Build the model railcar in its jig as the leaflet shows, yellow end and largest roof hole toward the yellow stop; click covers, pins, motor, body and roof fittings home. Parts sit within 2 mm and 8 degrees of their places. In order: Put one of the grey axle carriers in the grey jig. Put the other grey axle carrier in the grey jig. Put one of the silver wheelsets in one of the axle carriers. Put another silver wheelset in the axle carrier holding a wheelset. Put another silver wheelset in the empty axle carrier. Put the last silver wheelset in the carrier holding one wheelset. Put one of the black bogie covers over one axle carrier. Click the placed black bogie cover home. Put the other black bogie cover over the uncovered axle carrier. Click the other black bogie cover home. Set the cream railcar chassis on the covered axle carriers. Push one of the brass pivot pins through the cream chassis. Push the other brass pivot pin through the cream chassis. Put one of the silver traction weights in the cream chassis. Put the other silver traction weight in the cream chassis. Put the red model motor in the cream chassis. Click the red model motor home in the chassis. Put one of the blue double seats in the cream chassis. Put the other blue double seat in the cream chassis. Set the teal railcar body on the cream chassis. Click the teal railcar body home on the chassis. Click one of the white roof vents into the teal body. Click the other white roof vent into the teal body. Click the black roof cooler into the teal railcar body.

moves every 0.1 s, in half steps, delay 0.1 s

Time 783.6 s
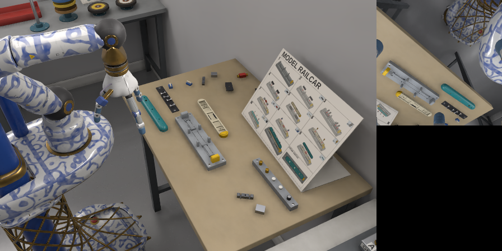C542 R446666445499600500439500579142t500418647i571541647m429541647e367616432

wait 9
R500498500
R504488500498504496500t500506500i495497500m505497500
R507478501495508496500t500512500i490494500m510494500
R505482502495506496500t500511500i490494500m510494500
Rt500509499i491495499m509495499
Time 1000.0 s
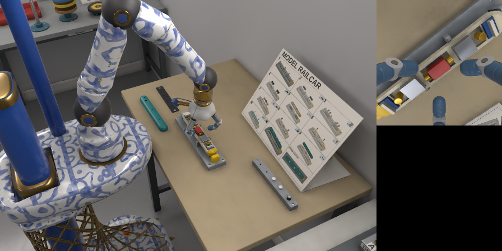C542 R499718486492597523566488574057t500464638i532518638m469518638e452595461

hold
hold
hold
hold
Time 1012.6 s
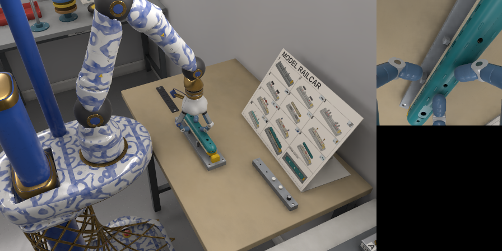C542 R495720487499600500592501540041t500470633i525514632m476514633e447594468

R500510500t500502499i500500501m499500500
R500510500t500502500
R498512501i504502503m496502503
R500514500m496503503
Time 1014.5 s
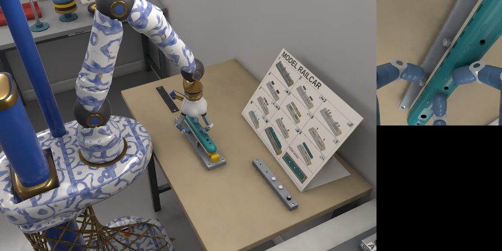C542 R495721486500600501592500540037t500471633i522514631m478514631e448594469

R519474485t500508500i498497501m503497501
R540466469498502501500t500507500i492496497m507496497
R565466449498506501500t500504500
R586474433498508501500t500503500i494497498m506497498
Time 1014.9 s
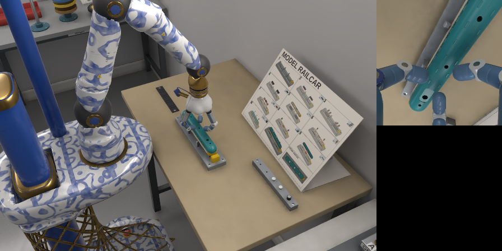C542 R500715482499600500592501539032t500478633i522513634m478512634e446593467

R600484421500508500500i495497499m505497499
R603492417500508500500t500502500i496497500
R603500417499510498500t500499499i499499499m501499499
R602506420499508498500t500502499i496498498m504498498
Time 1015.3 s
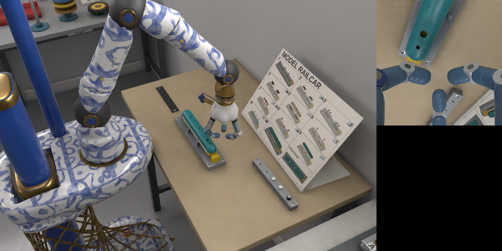C542 R520712466498600501594502534023t500480633i517509633m483510632e457597463

R602512420499508498500t500499500i499500500m501500500
R602520420499508498500t500501500i497498499m502499499
R601530422499508498500t500501501i501500501m499500501
R595540428499508498500t500502500i498499500m501499500
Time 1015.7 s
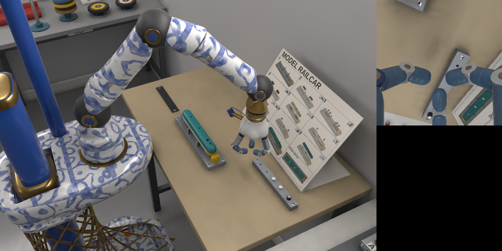C542 R541715449498600501596502528020t500480632i515508632m485509631e472607457

R577550440498506496500i501501501m499500501
R556554456500504496500
R532546476
R515534490
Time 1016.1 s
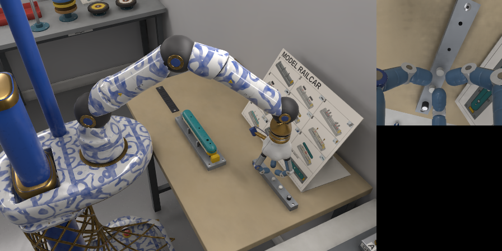C542 R556725437498600501597502524019t500482632i515509632m485509632e486622451

R504518500499502498500
hold
hold
R500500500
R500502500
